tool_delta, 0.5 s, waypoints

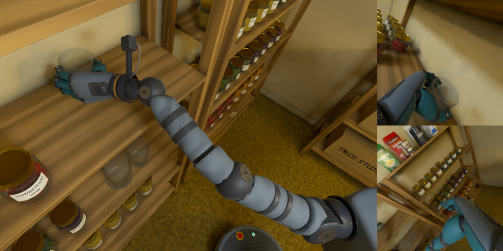R 626 306 414, -91 41 -3, 7 23 97, 96, tips 15 -12 123, 21 106 124, 4 106 125, -13 107 122, -28 104 102. L -216 419 447, -50 33 80, 85 0 53, 68, tips 15 -6 125, 21 -88 126, 4 -90 125, -12 -88 121, -28 -87 109. Camera 1708, 12 81 57, 99 -14 0

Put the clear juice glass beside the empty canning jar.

R500500500500500500500 L514666407472496511486t501478499i500510500m500507499r500503500l500500500
